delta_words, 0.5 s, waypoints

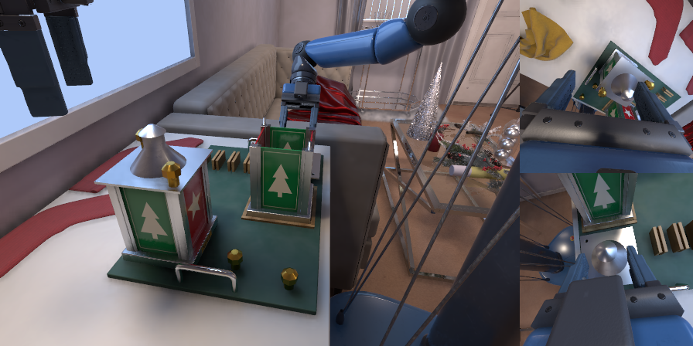R 92 294 695, -15 70 -70, -98 0 20, 64. L -209 82 318, -4 100 2, -23 -3 97, 94. Base. Camera 1179, 0 51 86, 100 0 0

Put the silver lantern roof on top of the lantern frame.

R left 7 down 35 near 34 tipaway 0 close 33 L right 0 B500500500
